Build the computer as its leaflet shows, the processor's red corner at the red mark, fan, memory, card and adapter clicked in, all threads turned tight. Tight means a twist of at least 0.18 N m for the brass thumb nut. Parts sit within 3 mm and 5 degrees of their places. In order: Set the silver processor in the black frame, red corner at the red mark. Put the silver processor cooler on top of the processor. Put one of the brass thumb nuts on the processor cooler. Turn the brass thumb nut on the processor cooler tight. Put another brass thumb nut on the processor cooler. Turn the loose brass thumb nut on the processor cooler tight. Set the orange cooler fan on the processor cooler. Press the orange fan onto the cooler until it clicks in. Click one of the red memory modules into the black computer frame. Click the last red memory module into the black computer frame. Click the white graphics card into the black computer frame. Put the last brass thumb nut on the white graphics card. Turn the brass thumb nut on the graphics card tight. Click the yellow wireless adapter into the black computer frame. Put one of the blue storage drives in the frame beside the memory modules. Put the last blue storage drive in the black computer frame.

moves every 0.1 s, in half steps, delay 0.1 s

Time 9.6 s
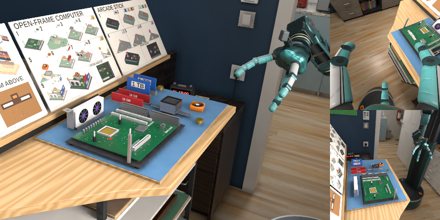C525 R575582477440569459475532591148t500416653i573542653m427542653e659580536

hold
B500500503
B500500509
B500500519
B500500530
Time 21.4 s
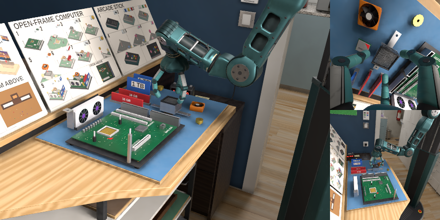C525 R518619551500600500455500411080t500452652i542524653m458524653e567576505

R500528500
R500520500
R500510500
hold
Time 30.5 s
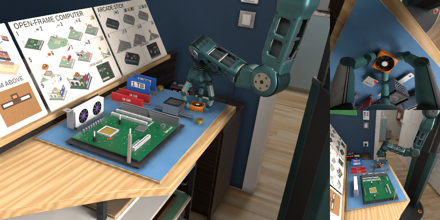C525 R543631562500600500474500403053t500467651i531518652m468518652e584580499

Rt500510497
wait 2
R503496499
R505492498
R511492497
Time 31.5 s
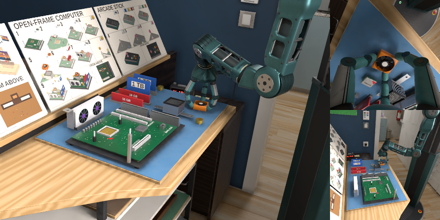C525 R547630561500600500474500403051t500469651i530518652m469518652e587581497

R507506499
R503504499
hold
hold
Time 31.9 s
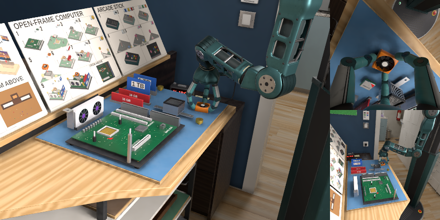C525 R548631561500600500474500403052t500469651i531518652m469518652e588581496

hold
Rt500504499i491496498m509496498
Rt500499500i499500500m501500500
Ri501500500m499500500
Rt500498500i501501500m499501500
Rt500498500i501501500m498501500
Rt500497500i502501500m498501500
Rt500497500i503502500m497502500
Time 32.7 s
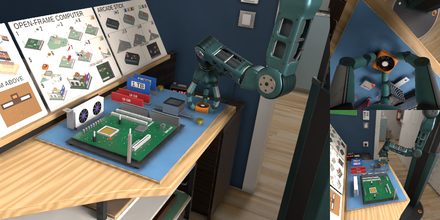C525 R548631561500600500474500403058t500465651i533519653m466520653e587581496

Rt500497500i502501500m499501500
Rt500497501
Rt500497501
Rt500497501
R500496500
R500488500
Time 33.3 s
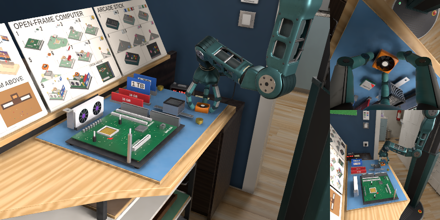C525 R548631561500600500474500403063t500461653i535520653m465520653e587581496

R500478500
R498468499
R498460499
R500466500
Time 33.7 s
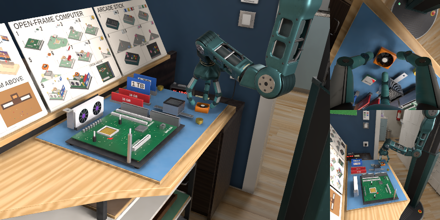C525 R548624561500600500474500403063t500460653i535520653m465520653e587581497

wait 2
R500500500
hold
Rt500497501i502501501m498501501
Rt500487503i511507503m489506503
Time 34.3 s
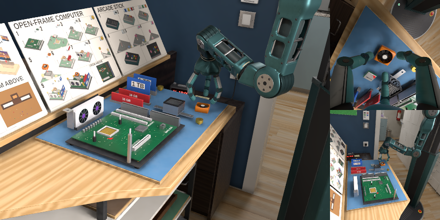C525 R548622561500600500474500403063t500460653i535520653m465520653e586581497

Rt500474503i525514503m476514503
Rt500462500i533519500m468519500
Rt500471498i528516497m472516497
Rt500480496
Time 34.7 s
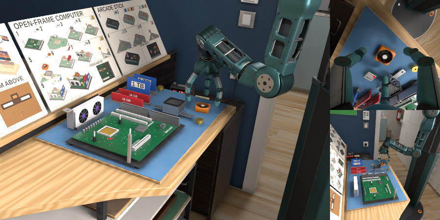C525 R548622561500600500474500403113t500435656i556532656m444532656e586581497

Rt500491497
hold
Rt500499499
Rt500501500
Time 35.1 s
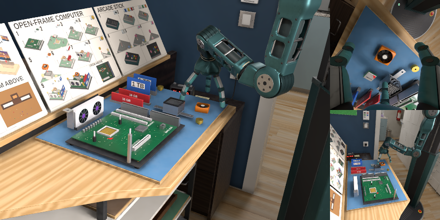C525 R548622561500600500474500403148t500415652i572542653m428542653e586581497

R495496502502496501500t500511500i496498499m504498499
R489488503504494502500t500514501i491495500m509495500
R474484506505488503500t500512500i491495499m509495499
R457482513506482506500t500508500i490494500m509495500
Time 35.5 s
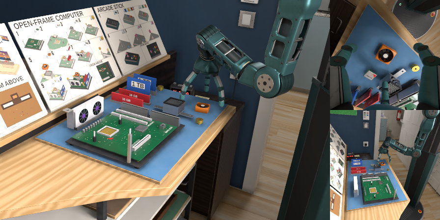C525 R546620561499600501477501403134t500426653i566538653m434538653e586580498

R437492520504476502500t500505500i491495500m509495500
R417510527499472497500t500504500i490494500m510494500
R418528528495472493500t500504500i490494500m510494500
R436538522491476491500t500506500i490494500m510494500
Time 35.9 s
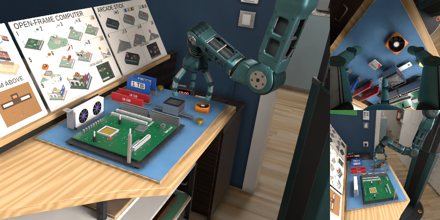C525 R534620565499600503492503400115t500433653i557533653m443533653e580580503

R461546508491482491500t500507500i490494500m510494501
R480538503497490494500t500508500i490494500m499500500
R495530497497496496500t500508500i490494500
R502526496499498497500t500509500i490494496
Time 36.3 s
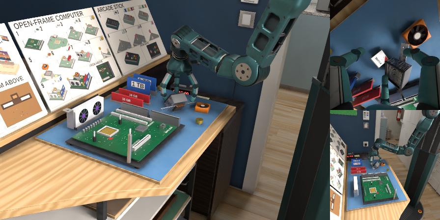C525 R524628568505600497506497400091t500442653i544525653m454526652e572577509

Rt500509500i490494490m497502500
R500502500t500509500i494497493
Rt500512494i496498493
Rt500512490i498499496
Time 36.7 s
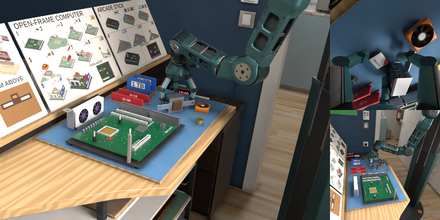C525 R524630568505600497507497400078t500453653i533519645m450529653e572577509

Rt500508494i497499498m504498500
Rt500503502i493496496m512493499
Rt500505503i489494494m519489498
Rt500509500i488493493m520488497
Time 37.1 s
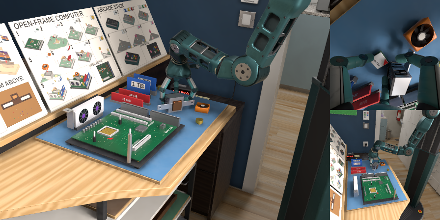C525 R524630568505600497507497400067t500463646i530517641m453527652e572577509

Rt500510494i492495496m516491497
Rt500508491i493496496m511494498
Rt500505491i499500501
Rt500491498i513507506m494504494
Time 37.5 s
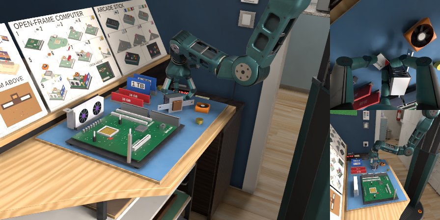C525 R524630568505600497507497400035t500473643i518510635m474515649e572577509

R500498500m491505494
R500492500502496501500t500491502m493504494
R499488502504490502500m498501495
R499492506504484502500
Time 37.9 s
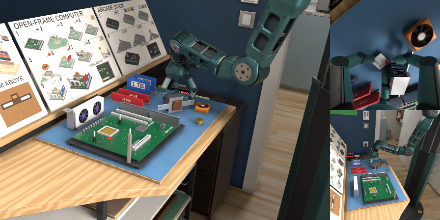C525 R524629568505600498508498400053t500465641i529517640m469518643e572577509

R499498511502480501500
R497504510498484499500m500500499
R497506505498488499500
R499508502498494499500
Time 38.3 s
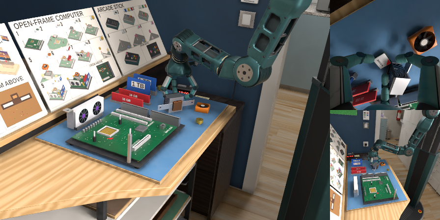C525 R524628570505600499520498402053t500465641i530518641m470517640e573577509

hold
R500502500500498500500
hold
Rm499500501
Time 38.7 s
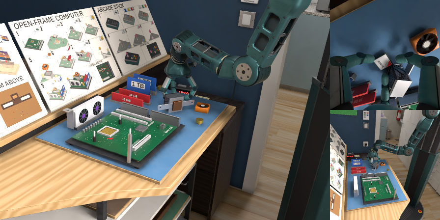C525 R523629570505600499523498403053t500465641i530518641m470517640e573577509

hold
R500502500
R500508500
R500514500500498500500
R501516498
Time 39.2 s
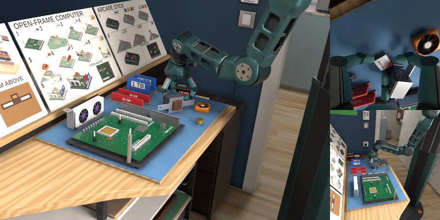C525 R523631570505600499523497403054t500465640i530518641m469518641e573577509

R501516498
R500514500
R500510500
hold
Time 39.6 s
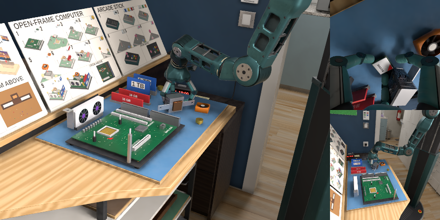C525 R523634570505600498524497403054t500465640i530518641m469518641e573577509

Rm501500500
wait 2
Rt500503497i497499496m503498496
Rt500505496i493496496m508496496
Ri496498496m504498496
Ri497498499m503498499
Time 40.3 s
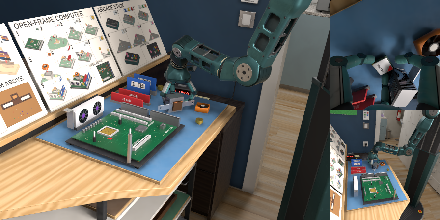C525 R523634570505600499524497403048t500467638i528516638m472516638e573577509

Rt500501500i496498499
Rt500498503i497498499m503498499
Rt500500502i495497498m505497498
Rt500501501i497498498
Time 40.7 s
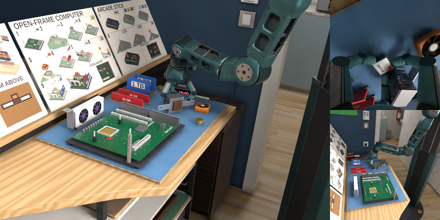C525 R523634570505600499524497403042t500469638i523513636m475515637e573577509

Rt500504496i496498498m505497498
hold
Rt500505496i497498500m506496499
hold
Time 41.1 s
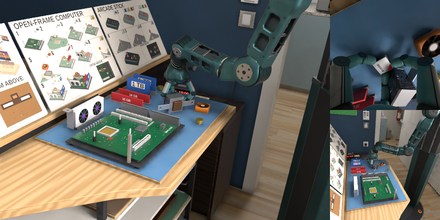C525 R523634570505600499524498403037t500469637i519511634m477514636e573577509

hold
R500488500
R500472500499500502500
R492454493503500506500t500503499m506497497
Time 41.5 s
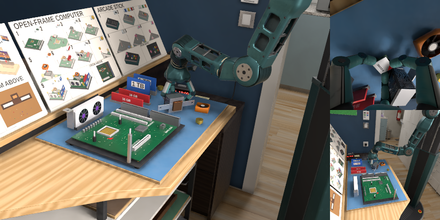C525 R523633570505600499524497403034t500470636i517510635m477513637e573577509

R482442483505502512500
R462446456513504518500
R444458431517506523500
R438478413518506526500m504498498
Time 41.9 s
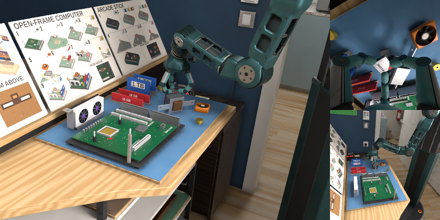C525 R517621564495600505522506403033t500469637i518510635m479512637e576579503

R436490408516506525500m504498497
R440496405513506523500
R442498406506504522500
R439496407501502519500
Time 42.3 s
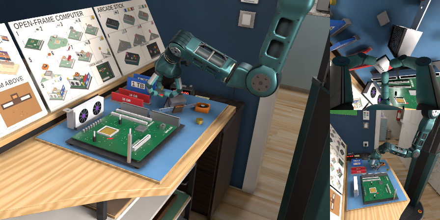C525 R505619548480597516516520403033t500470637i518510635m479512637e580580497

R438494409495504513500
R435494410488504505500
R434498412485504499500
R433500411484504491500
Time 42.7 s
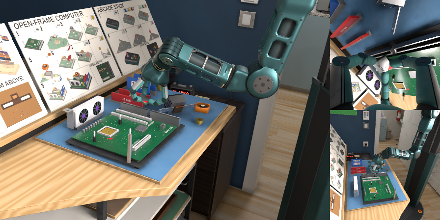C525 R490617526471595514511518402033t500470637i518510635m479512636e571579494

R432504412484504484500
R432510412485504478500
R437518415488504475500
R449524426493504476500
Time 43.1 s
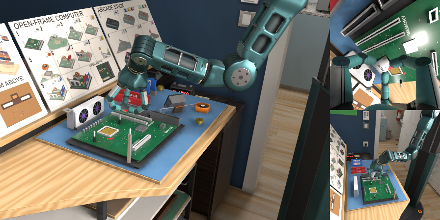C525 R476620507484599505508506401033t500470637i518510635m479512636e550570490

R466530442494504478500
R481530464494504485500
R493524480498502492500
R498516492
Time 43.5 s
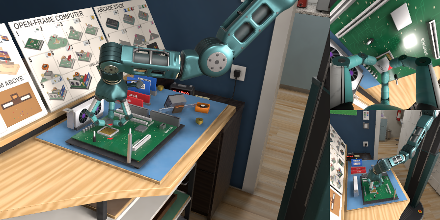C525 R470626496497600501506501400033t500470637i518510635m479512636e537562486

R501508498498500499500
R500504500
hold
hold
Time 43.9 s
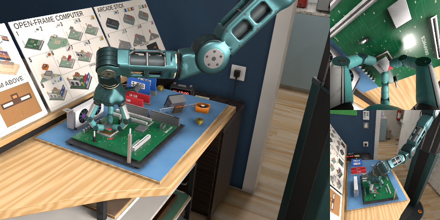C525 R470628495498600501506501400033t500470636i518510635m479512636e537561486

hold
R500498500500504500500
R500498500498508499500
R499500497
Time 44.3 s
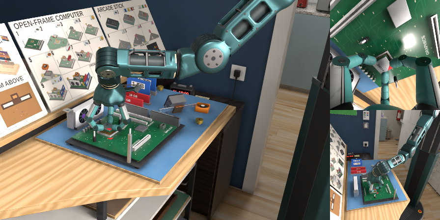C525 R470627495499600500503500400033t500470636i518510635m479512636e536561486

R500502500
R500506500
R500508500
R500508500
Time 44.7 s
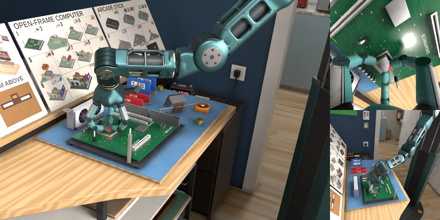C525 R470628495499600500502500400033t500470636i518510635m479512636e536561486

R500508500
hold
hold
hold
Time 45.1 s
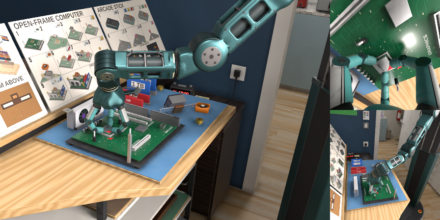C525 R470630495499600500503500400033t500470636i518510635m479512636e535560486

Rt500502499m502499499
Rt500500499m501500500
Rt500499500i501501500m499501500
Rt500498503i502501500m498501500
Rt500497505i503502500m497502500
Rt500498505i503502500m497502500
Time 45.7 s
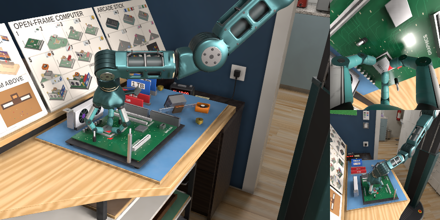C525 R470630495499600500502500400035t500469637i518511635m478513637e535560486

Rt500493508i509505502m491505503
Rt500491507i509505505m491505504
Rt500492505i508505505m494503503
R502508501498500499500t500492503m499501501
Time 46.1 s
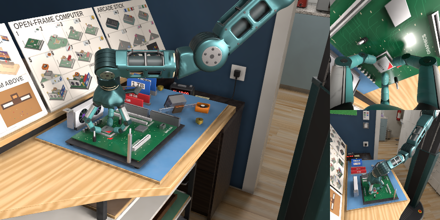C525 R470628495498600500502500400049t500468642i527516638m470518640e535560486

R501510503t500494500
Rt500491501
Rt500493501
Rt500493501
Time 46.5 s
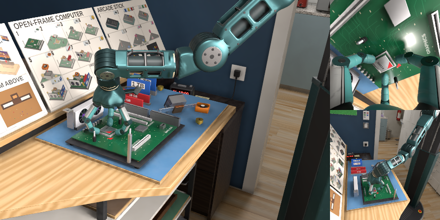C525 R470629495499600500502500400053t500465640i530517640m469518640e535560486

R502504501
R500500500t500497502
R500488500t500503502
R500478500t500504501
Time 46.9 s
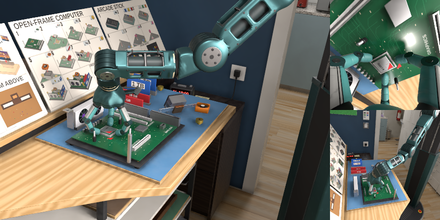C525 R470629495499600500502500400057t500459641i530517640m469518640e535560486

R500468500t500505498
R500462500
R502468501t500502498
R500484500
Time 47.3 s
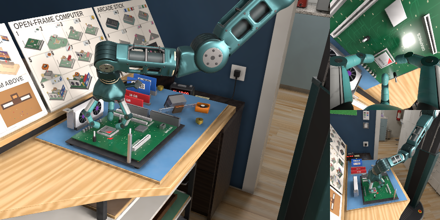C525 R470623495499600500502500400053t500464641i530517640m469518640e536561486

hold
hold
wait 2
Rt500494505i506503505m495503505
Rt500481511i519511512m482510512
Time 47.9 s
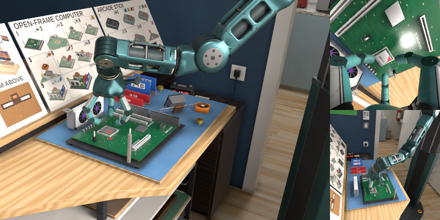C525 R470621495499600500502500400053t500465640i530517640m469518640e536561486

Rt500466513i533519513m468518513
Rt500461508i532519508m469518508
Ri526515501m474515501
Rt500483498
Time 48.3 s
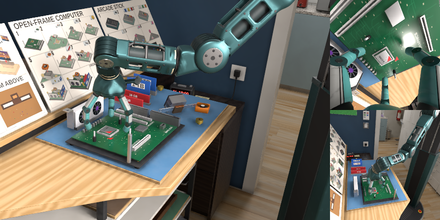C525 R470621495499600500502500400129t500427654i563536654m437536654e536561486

hold
Rt500496499
hold
hold
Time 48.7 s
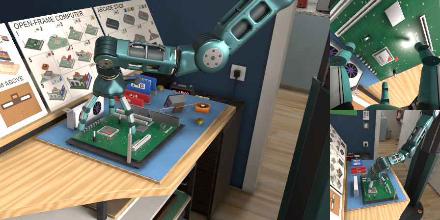C525 R470621495499600500502500400148t500416652i572542653m427542653e536561486

R502486505500502500500t500506500i498499500m502499500
R505474512497504501500t500512500i493496500m507496500
R516468529493506501500t500512500i490494500m510494500
R527468547491510500500t500510500i490494500m509495500
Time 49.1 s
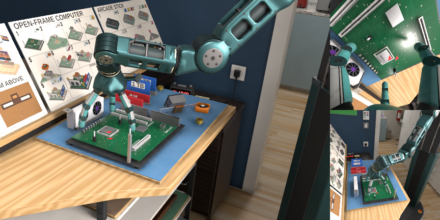C525 R470618496498600499501499400143t500421653i570540653m430540653e537562487

R542472569486514497500t500506500i491495499m509495499
R552478583482516495500t500505500i491495500m509495500
R556488593480516491500t500504500i490494500m509495500
R555494594481516489500t500506500i489494500m510494500
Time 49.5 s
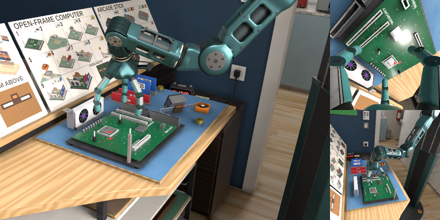C525 R478612509499599489491489401117t500432653i557533652m442533653e542566495

R553498595483516486500t500507500i490494500m510494500
R551502594482516483500t500508500i491495500m510494500
R550504596481516480500t500508500i496498500m504498500
R553504595483514477500t500508500i497498500m504498500
